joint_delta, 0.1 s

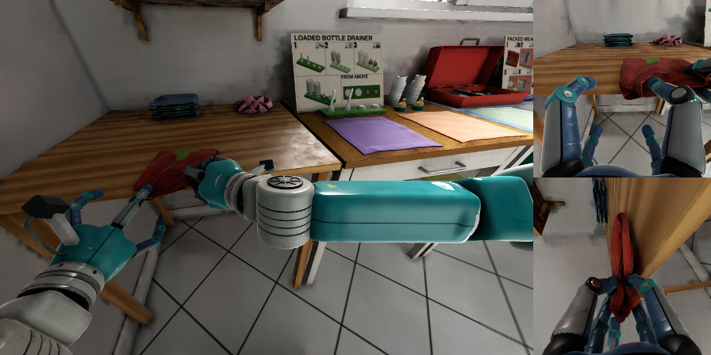R joints 36 20 -70 99 -34 -42 -58, 470 57 787, 78 58 -23, -55 47 -68, 9, tips 0 -11 124, 11 0 125, 0 11 124, -11 0 125. L joints -3 25 -47 114 118 50 34, 420 177 758, 98 -2 -18, 11 -71 69, 92, tips 0 53 123, 53 0 123, 0 -53 124, -53 0 123. Torso joints 391. Base. Head -11 37. Camera 162 -17 996, 78 -16 -60, -20 -98 0

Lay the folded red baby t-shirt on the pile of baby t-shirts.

R498499500496497503502491t500518490i474500484m500476485r525500484 L523477501483513509482501t500500500i500500500m500500500r500500500 B500500500
